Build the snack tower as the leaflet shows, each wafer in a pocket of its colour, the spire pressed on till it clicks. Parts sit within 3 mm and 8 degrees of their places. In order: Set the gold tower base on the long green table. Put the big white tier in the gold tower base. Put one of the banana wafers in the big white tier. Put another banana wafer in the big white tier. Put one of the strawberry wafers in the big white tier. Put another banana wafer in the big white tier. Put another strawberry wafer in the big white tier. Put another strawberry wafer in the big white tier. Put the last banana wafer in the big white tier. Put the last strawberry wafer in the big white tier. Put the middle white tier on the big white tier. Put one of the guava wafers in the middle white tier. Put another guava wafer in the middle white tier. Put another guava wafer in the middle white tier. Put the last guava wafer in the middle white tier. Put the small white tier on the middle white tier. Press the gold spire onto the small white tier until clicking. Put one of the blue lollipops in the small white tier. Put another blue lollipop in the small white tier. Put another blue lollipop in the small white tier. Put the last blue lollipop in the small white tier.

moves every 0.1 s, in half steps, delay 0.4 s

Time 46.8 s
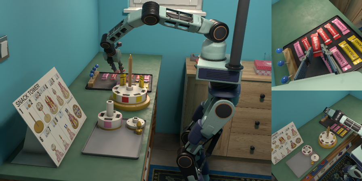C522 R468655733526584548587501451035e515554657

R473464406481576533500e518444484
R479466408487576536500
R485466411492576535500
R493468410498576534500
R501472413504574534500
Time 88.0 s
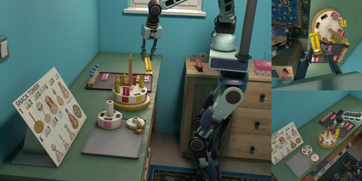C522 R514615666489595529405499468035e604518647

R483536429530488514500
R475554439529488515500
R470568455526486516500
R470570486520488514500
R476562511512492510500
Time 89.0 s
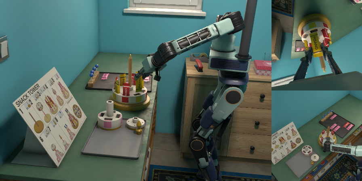C522 R504635641459564565415499448035e610562624

R495506496500502500500
R497514497
R500520500
R500528500
R499534502
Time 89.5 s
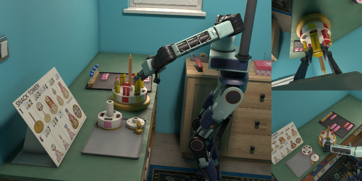C522 R503636641459564565415499447035e610562624

R499538502
R502536501
R501528498
R500520500
R500512500
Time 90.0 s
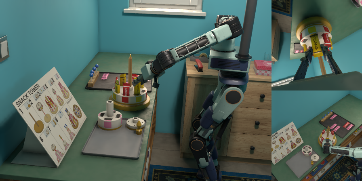C522 R502643641459564565415499448035e608567623

hold
hold
R500502500500500500510
hold
hold
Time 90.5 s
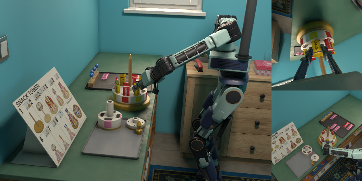C522 R503649641459564565415499448035e607570623

hold
R500484500
R498456499e510480500
R500436503497500497500
R504428508493502497500
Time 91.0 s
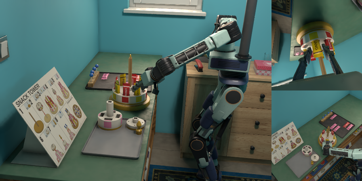C522 R503649641459564565415499448045e607570623

R509434530486506492500
R519448556477510487500
R524464576473512483500
R526478585471512485500
R523488586471512485500
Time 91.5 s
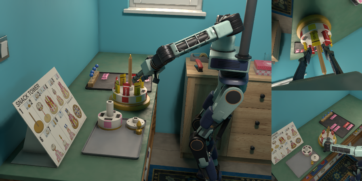C522 R504634643462569562414498449045e610557625

R523496580471512485500
R520500580470512486500
R517502581470512486500
R516506579470512486500e448440577
R512510577469512488500e446450577
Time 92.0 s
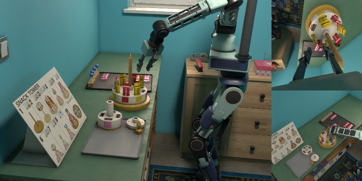C522 R510628666479588543409499459045e604529639

R511512576469512488500e442458584
R508512576469512488500e440466587
R505516576468512489500e438476589
R504518575468510492500e438488589
R501520575468510492500e437500588
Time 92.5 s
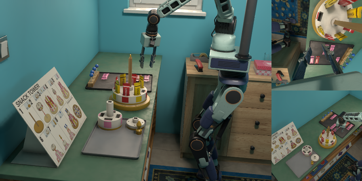C522 R515631687494598516405499470045e590513660

R498522576467512494500e432510587
R497526577467512494500
R497528577467512494500
R494530577468512495500
R491532578467512496500
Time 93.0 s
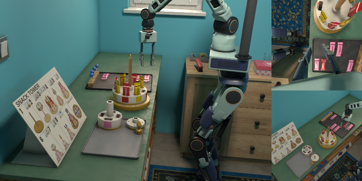C522 R516636708503599485402500480045e572511684

R488534578467510496500
R487536580467510496500
R486540581466512498500e457588614
R483542584466514501500e467598617
R479544583468512502500
